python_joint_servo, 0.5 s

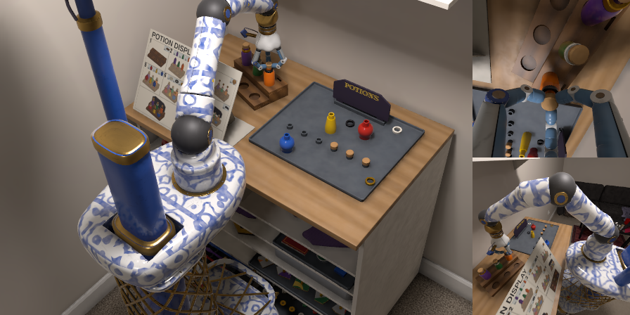R joints -27 47 -17 75 14 59 26, 602 167 125, 1 1 -100, 95 -31 1, 19, tips 0 -19 132, 13 8 132, -16 9 132. Torso joints 587. Base. Camera -722 -920 1409, 50 49 -71, 64 -76 -7
arm.servo_j([-0.471, 0.827, -0.290, 1.311, 0.253, 1.027, 0.452])
arm.gripper.move(0.019)
arm.move_thumb(0.000, -0.019, 0.132)
arm.move_index(0.013, 0.008, 0.132)
arm.move_middle(-0.016, 0.009, 0.132)
torso.move(0.587)
base.move(0.000, 0.000, 0.000)

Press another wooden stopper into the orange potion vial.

arm.servo_j([-0.468, 0.849, -0.285, 1.310, 0.257, 1.006, 0.451])
arm.gripper.move(0.004)
arm.move_thumb(0.000, -0.007, 0.124)
arm.move_index(-0.004, 0.000, 0.119)
arm.move_middle(0.003, -0.001, 0.117)
